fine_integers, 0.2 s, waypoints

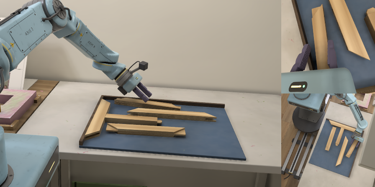R 387 604 49, 76 -15 -63, -19 -98 0, 44. Camera 393 -577 483, -2 94 -33, 100 4 5
38730,60404,4875,27478,-2645,13078,4431

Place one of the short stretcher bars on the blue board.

38903,60762,2608,27480,-2629,13085,4568
